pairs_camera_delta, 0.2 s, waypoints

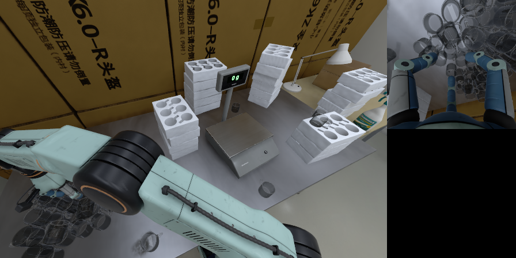R -438 218 522, 1 68 73, -81 -42 40, 62, tips 0 -39 146, 34 19 146, -34 20 146. Base. Head -22 47. Camera 1505, 0 -68 -73

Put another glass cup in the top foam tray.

position x=+0 y=+0 z=+0 grip=+1 thumb thumb_x=+0 thumb_y=+1 thumb_z=+0 index index_x=+0 index_y=+0 index_z=+0 middle middle_x=+1 middle_y=+0 middle_z=+0 | base forward=+0 left=+25 turn_left=+0.0
